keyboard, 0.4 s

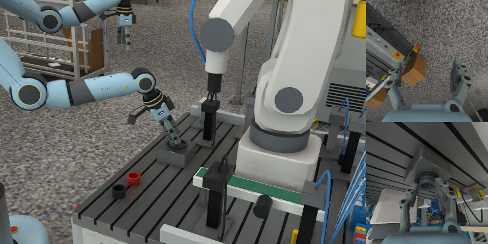R 3 580 1141, 46 88 12, -24 -1 97, 39. L -230 418 1658, 0 100 0, -37 0 93, 104. Camera 661, 2 42 91, 100 -5 0

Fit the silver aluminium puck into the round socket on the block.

R> d5 w1 x3
